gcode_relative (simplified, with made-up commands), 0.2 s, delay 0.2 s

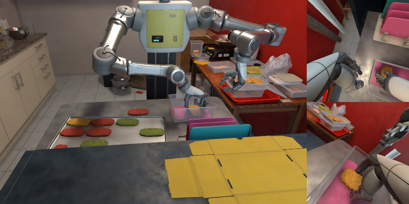R 461 131 35, 0 3 -100, -5 100 3, 58, tips 12 13 134, 26 87 136, 7 87 136, -11 46 62. L 463 266 162, -41 -59 -70, -42 -56 72, 16, tips 16 -35 135, 26 -67 135, 7 -67 135, -11 -43 71. Base. Camera 1420 -132 614, -87 4 -48, 5 100 -1

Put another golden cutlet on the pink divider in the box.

T1 G91 G1 X-0.6 Y-0.6 Z-0.2 A0.1 B0.2 C0.0 S64.1
T1 M100 (thumb) -0.1 -2.4 -0.1
T1 M100 (index) 0.1 4.0 0.0
T1 M100 (middle) 0.0 4.2 0.1
